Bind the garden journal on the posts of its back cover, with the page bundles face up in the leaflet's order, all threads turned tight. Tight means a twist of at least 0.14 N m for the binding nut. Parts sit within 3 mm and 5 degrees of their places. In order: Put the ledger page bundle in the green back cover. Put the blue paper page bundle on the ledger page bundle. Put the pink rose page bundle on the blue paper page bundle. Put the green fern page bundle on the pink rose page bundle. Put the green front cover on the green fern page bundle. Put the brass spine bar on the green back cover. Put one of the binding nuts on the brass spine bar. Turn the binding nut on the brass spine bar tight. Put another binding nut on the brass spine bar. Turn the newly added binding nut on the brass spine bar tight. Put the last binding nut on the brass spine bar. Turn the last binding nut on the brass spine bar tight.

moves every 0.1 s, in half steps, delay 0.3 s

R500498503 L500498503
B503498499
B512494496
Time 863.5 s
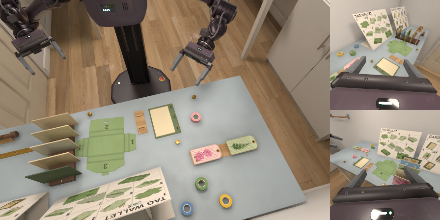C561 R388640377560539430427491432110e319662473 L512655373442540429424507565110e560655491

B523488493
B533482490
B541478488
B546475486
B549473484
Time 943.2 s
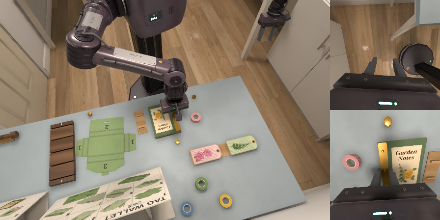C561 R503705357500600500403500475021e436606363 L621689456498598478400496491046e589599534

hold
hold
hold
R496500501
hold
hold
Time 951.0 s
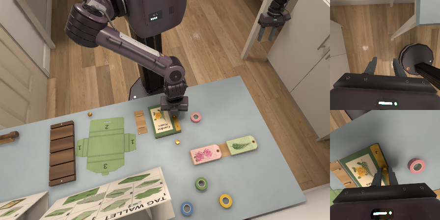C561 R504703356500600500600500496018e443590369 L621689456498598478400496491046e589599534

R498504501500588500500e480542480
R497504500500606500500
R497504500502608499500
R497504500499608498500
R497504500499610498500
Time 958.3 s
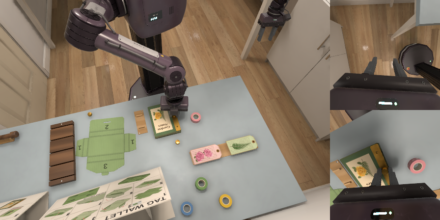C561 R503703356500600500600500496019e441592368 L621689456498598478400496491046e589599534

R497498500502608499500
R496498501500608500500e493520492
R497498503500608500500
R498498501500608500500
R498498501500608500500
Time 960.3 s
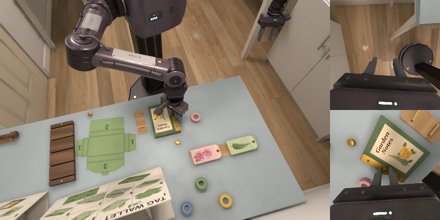C561 R503703356500600500437500578019e434608363 L621689456498598478400496491046e589599534

R497500503500608500500
R498500501500608500500e503498500
R497500500500608500500
R497500500500608500500e497514497
R497500500499600498510
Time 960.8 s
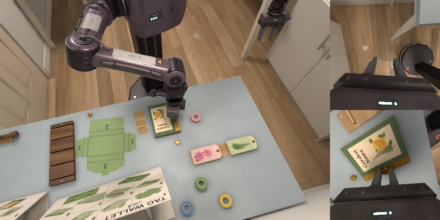C561 R503703356500600500525500597019e434608363 L621689456498598478400496491046e589599534

R497500500499562498508
hold
hold
R498498501502492499500
R498498501500454500500e507486502
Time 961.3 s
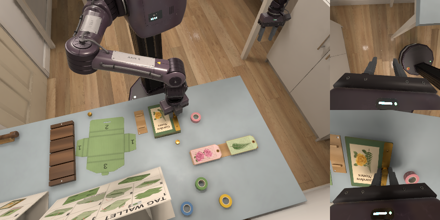C561 R503703356500600500592500540023e434611362 L621689456498598478400496491046e589599534

R498498501500414500500
R498496501500396500500
R497498503500392500500e510476505
R496498501500392500500
R497498500500392500500
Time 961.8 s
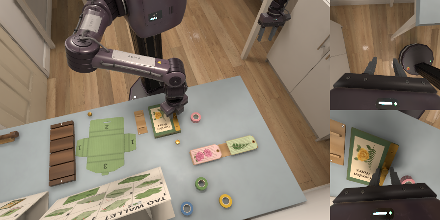C561 R503703356500600500572500569027e434609363 L621689456498598478400496491046e589599534

R498498501500392500500e511476506
R498496501499392498500
R498498501499392498500
R497500500500394500500e515474508
R497498500500394500500e511480506
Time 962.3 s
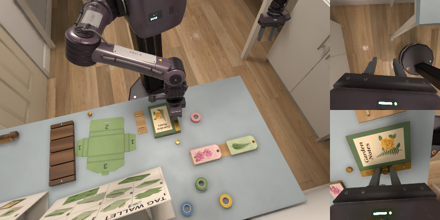C561 R503703356500600500467500594027e436601365 L621689456498598478400496491046e589599534

R497498500500392500500e507496502
R497500503500392500500e500508497
R497498503500392500500
R497498500500392500500e502502499
R498498501499392498500
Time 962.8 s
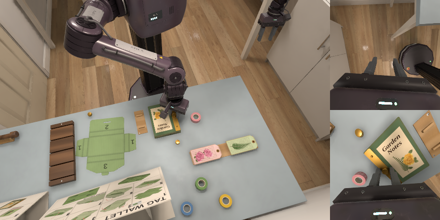C561 R503703356500600500404500529027e438597366 L621689456498598478400496491046e589599534

R497500500499394498500e502504499
R497498500500394500500
R496500501500392500500e502506499
R498498501500392500500
R498500501500392500500e504504499
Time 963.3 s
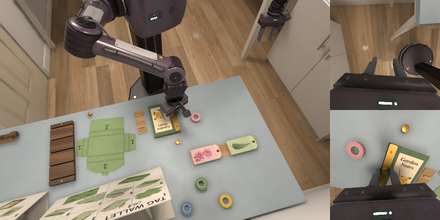C561 R503703356500600500433500425027e438597366 L621689456498598478400496491046e589598534

R498498501500392500500
R496500501500394500500e502504499
R497498500500392500500
R497500500500392500500e502504499
R498498501500392500500
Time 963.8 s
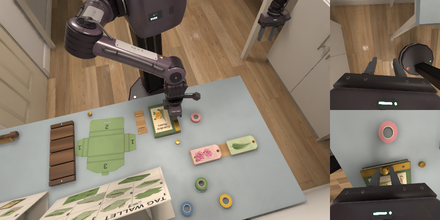C561 R503703356500600500531500405027e438597366 L621689456498598478400496491046e589599534

R497500503500394500500
R498498501500400500500
R498498501500438500500
hold
hold
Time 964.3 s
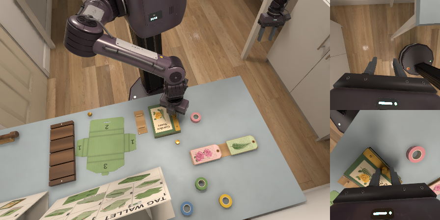C561 R503703356500600500598500478027e440594367 L621689456498598478400496491046e589599534

R497498500500500500473
hold
hold
R496500501
hold
hold
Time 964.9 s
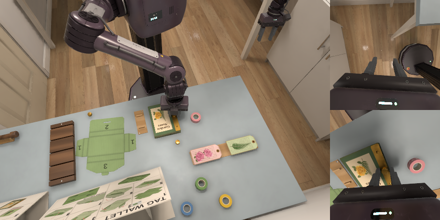C561 R504703356500600500600500496023e440594367 L621689456498598478400496491046e589599534

hold
hold
R497500500502544499500 L474492485488506505460
R497500500502588499500 L447486467477512510460
R497500500500602500500 L424490452464516513460
R498500501500602500500 L408496440455520515500
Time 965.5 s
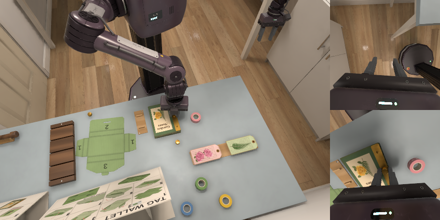C561 R503703356500600500600500491018e440594367 L621689455498597477400496492046e589599534

R498500501500602500500 L402502437451520517462
R498500501500602500500 L401506435449518515500
R498500501500602500500 L398508435448518514500
R498500501500602500500e496518495 L397508434448516514500
R498500501500602500500 L394508433447514512500
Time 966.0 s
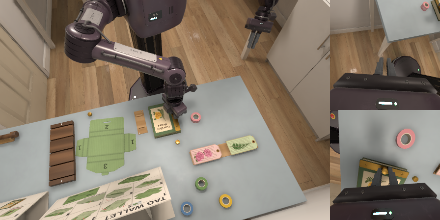C561 R503703356500600500548500412018e437601365 L598688440479580444402483513003e583598541

R498500501500602500500 L391508433447512512500
R498500501499602498500 L391506433450508509500
R497500500499602498500e499506498 L392504435453506507500
R497500500500602500500e506496500 L391504436459502504500
R498500501500602500500e506500500 L391506436467500502500
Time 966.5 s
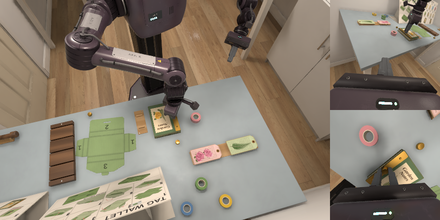C561 R503703356500600500445500416018e434608363 L566691419461538416408485536000e593612534

R498500501500602500500e506498500 L391506436483498499500
R498500501500602500500 L391506439496496495500
R498500501500602500500e502504499 L391506439505494493500
R498500501500602500500e504496502 L392508437509494492500e497588396
R498500501500602500500e503500500 L395506438511494491500e484586387
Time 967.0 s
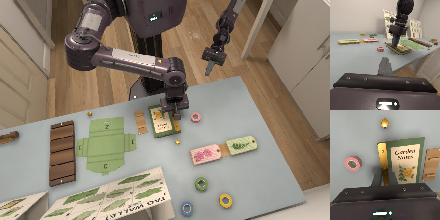C561 R503703356500600500400500500018e434608363 L537692401461517410408494539000e603638512

R498500501500602500500e503498500 L396508439512492489500e467588386
R497500503500602500500 L402506442513490491500e451582389
R497500503500602500500e503500500 L413508449513492491500
R498500501500602500500e503498500 L439512460509494492500
R498500501500602500500 L465516472505496493500
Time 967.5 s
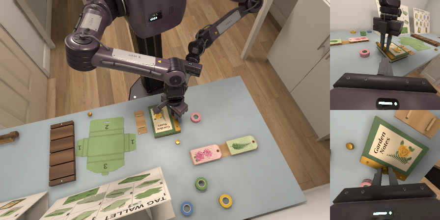C561 R503703356500600500445500583018e434608363 L509694383469529409405498532000e596662482

R498500501500602500500e503500500 L483520475
R498500501500602500500 L490524477
R498502501500602500500e503498500 L495516488
R498502501500596500510e506494500
R497500503500560500509
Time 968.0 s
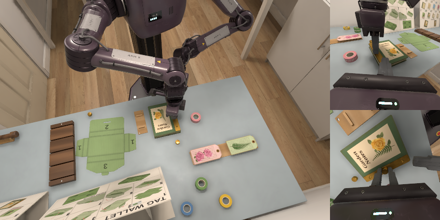C561 R503703356500600500539500592018e434608363 L499699373473534410404501528000e587670470

hold
R498500501
R501498502500492500500
R501498502500456500500 L500504503
R500498503500418500500e508484503 L500508503
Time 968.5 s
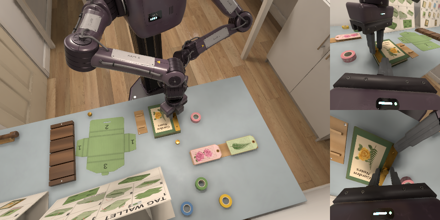C561 R503703356500600500576500565028e434607363 L499700373473534410404500529000e587670469

R500498503500400500500 L498508501
R500498503500398500500e511476506 L498508501
R498498501499398498500 L500508503
R498498501499398498500 L500512503
R500498500500398500500e517478507 L500516503
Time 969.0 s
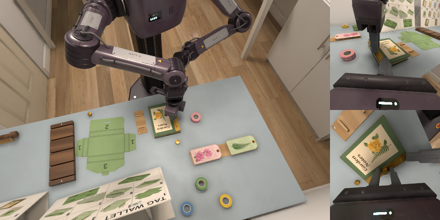C561 R503703356500600501523500597027e435605363 L499702373473534410404500529000e587671470

R500498500498398501500 L500518503
R500498500500398500500e508492503 L503518503504500499500
R498500501500398500500
R500500500500398500500e502504499
R500498500500398500500
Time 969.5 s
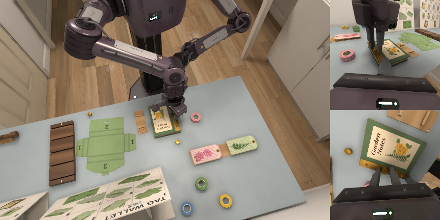C561 R503703356500600500425500566027e438598365 L499702373473532409404500529000e586671470

R498500501500398500500e500500500
R498498501499398498500
R498498501500398500500e499502498
R500498500500398500500
R500500500500398500500e502504499
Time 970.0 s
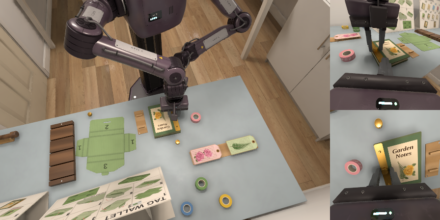C561 R503703356500600500404500473027e438597366 L499702373473532409404499529000e586671470

R498498501500398500500
R498500501500398500500e499506498
R500498500500398500500
R498500501500398500500e502504499
R500498500500398500500e500506497
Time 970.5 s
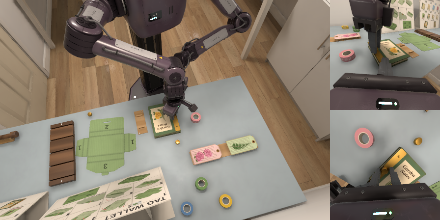C561 R503703356500600500470500405027e438598366 L499702373473532409404500529000e586671470

R498500501500398500500
R500500500500398500500e503498500
R498498501500398500500
R498500501500398500500
R500498503500398500500
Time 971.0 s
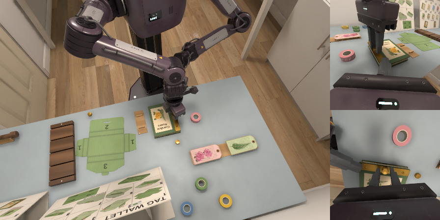C561 R503703356500600500563500422027e439597366 L499702373473532409404500529000e586671470

R498498501500406500473
R500500500500442500500
R500500500
R498500501500498500500
R498498501
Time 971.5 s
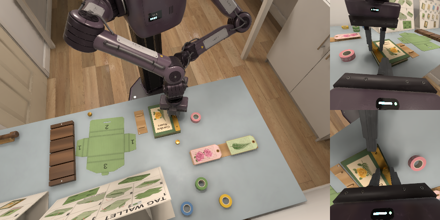C561 R503703356500600500600500492027e440593367 L499702373473532409404500529000e586671470

hold
hold
hold
R498498501500546500500
R498498501500592500500
R498498501500606500500
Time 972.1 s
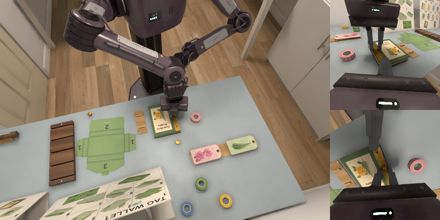C561 R503703356500600500600500496018e441593368 L499702373473532409404500529000e586671470

R498498501500608500500
R498500501502608499500
R498500501502608499500e492522494
R498500501500608500500
R498500501500608500500
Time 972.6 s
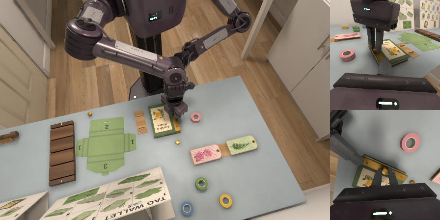C561 R503703356500600500553500415018e437600365 L499702373473532409404500529000e586671470

R498500501500608500500 L501518504
R498500501500608500500
R498500501500610500500e496518495
R498500501500610500500
R500500503500608500500e504504499
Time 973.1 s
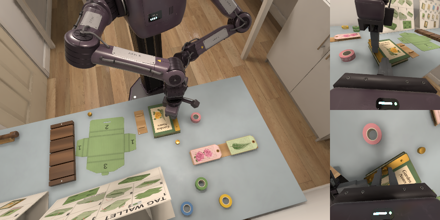C561 R503703356500600500454500411018e435606363 L499702373473532409404500529000e586671470

R500500503502610499500
R500500500500610500500e503498500
R500500500500608500500e507494502
R498500501500608500500
R500500500500602500500e503498500
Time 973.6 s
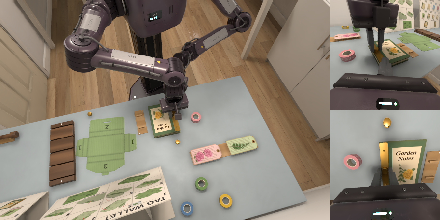C561 R503703356500600500401500486019e434608363 L499702373473532409404500529000e586671470

R500500500500564500500
hold
hold
hold
hold
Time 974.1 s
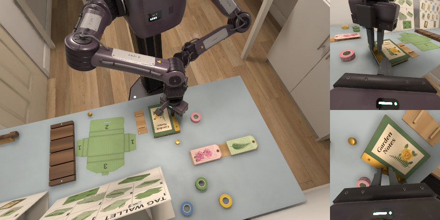C561 R503703356500600500420500561019e435607363 L499702373473532409404500529000e586671470

hold
R501500502
R501500502502500499500
hold
R501500502500500500500
hold
R501500502500506500500
R501500502500534500500
R501500502500560500500e502504499
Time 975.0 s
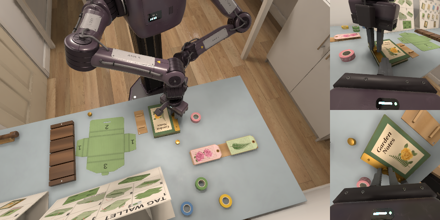C561 R503703356500600500421500561019e435608363 L498702373473532409404500529000e586671470

R500500500500544500500
R500500500500516500500
hold
hold
R500500500500500500512
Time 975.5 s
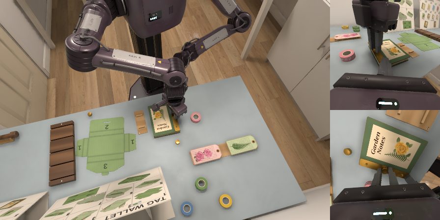C561 R503703356500600500442500581018e435608363 L499702373473532409404500529000e586671470

hold
hold
hold
hold
hold
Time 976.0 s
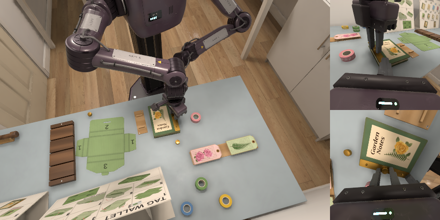C561 R504703356500600500443500582030e435608363 L499702373473532409404500529000e586671470

hold
hold
R498498501
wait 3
R498480501e497486503 L501500504
R499462498500498500503e498468507 L501484507
R500462482500480497500e498468507 L503466516
R501470465499458496500 L508460527
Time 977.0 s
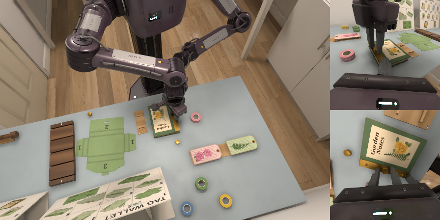C561 R503703356500600500443500582030e435608363 L499702373473532409404500529000e586671470

R496478447499436496500 L522472526506502500500
R494482436499416496500 L537484518511504504500
R500484433497406497500e521476508 L549486510518504505500
R507488438497404500500 L556482509522506507500
R514506443496410501500 L563476511528508508500
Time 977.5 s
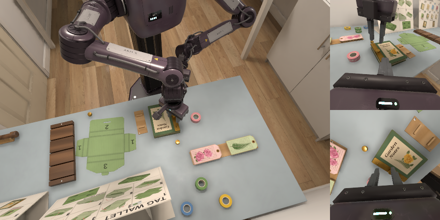C561 R503694347503600501416502554033e433601364 L502694377472537411405499530000e591667473

R515526447495420504500e554522498 L566472512531508508500
R508538461497444503500e546540492 L576474511533508508500
R505540475498468501500e530540492 L581478511536506508500
R499524487498486501500e520526496 L569492512531504505500
L548508509521504503500
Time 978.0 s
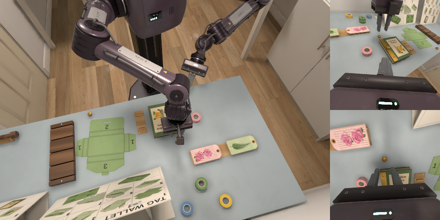C561 R506698329501600501404501472033e445601365 L522688380463556426407483533000e605645483

R497498503 L524510506510502502500
hold
hold
hold
hold
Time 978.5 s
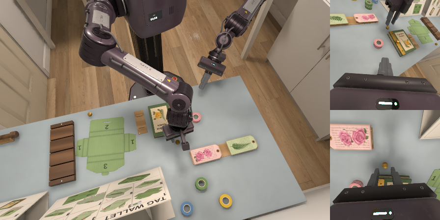C561 R506701327500600500406500466033e446604365 L534688382459566437409474532000e607638486

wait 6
R498514501
R499530498
R500536497
R502530499
R498524501498500501500
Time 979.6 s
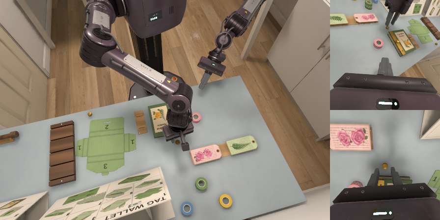C561 R506705327500600500406500466033e447606364 L534688382459566437409474532000e607638486

R497516503498500501467
hold
R498504501
hold
hold
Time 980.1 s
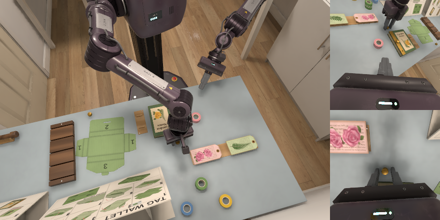C561 R507710327499600500406499466033e449609364 L533688382459566437409474532000e607638486

hold
hold
hold
R496480501
R494456505
R490432528
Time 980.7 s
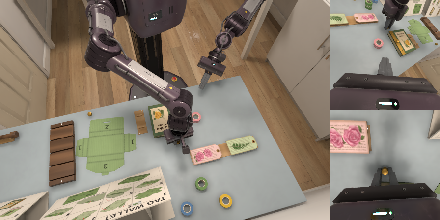C561 R507710327500600500406500466019e449609364 L534688382459566437409474532000e606638486

R479424552500496500500
R474436568502474499500
R471460573503450500500
R474476573501424502500e468464512
R474486573501404502500e472464514
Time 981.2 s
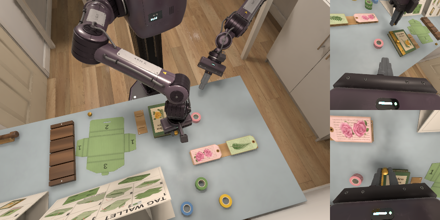C561 R504696334500600499407500462019e442601365 L534688382459566437409474532000e607638486

R475490572501396502500e475470514
R477490568502396499500e478474514
R477492565502398499500e478486508
R482494561500398500500e483498502
R488496559501396502500e494494502
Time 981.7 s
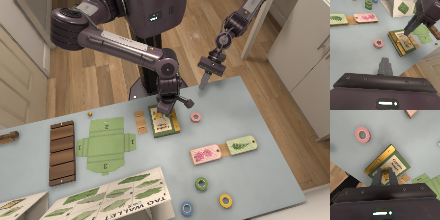C561 R496690356500600499476499403019e429590369 L534688382459566437409474532000e607639486

R495500552501396502500e507484508
R509506535500396500500e522484507
R521512518500398500500e535488504
R525522505500398500500e547494502
R523534496500400500500e547500499
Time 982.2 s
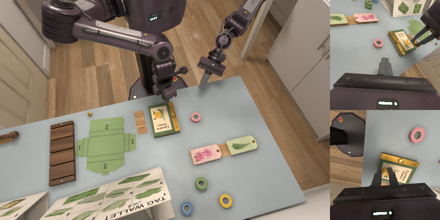C561 R494690369500600500561500421019e427587370 L533688382459566437409474532000e607638486

R516538497502416499500
R506538500500436500500
R500532500499462498500
R498522501
R497512503500498500500
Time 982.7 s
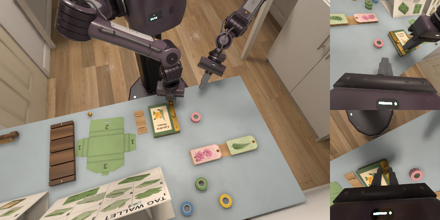C561 R500699370500600500600500503019e438586370 L534688382459566437409474532000e606638486

hold
hold
hold
hold
hold
hold
